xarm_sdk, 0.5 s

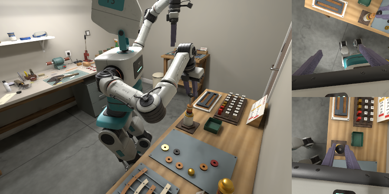R 456 -93 220, 19 32 -93, 86 -51 0, 31. L 337 160 439, 0 0 -100, 0 -100 0, 128. Base. Camera 389 -832 604, -22 85 -49, 97 22 -5
right.set_servo_cartesian([456.5, -93.3, 220.2, 179.8, -21.8, 59.4])
right.set_gripper_position(204)
left.set_servo_cartesian([336.7, 160.3, 439.2, 179.9, 0.0, 0.1])
left.set_gripper_position(850)
base.move(0.0, 0.0, 0.0)

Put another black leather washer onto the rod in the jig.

right.set_servo_cartesian([456.5, -93.3, 175.2, 179.9, -21.8, 59.4])
right.set_gripper_position(2)
base.move(-0.1, 0.0, 0.0)
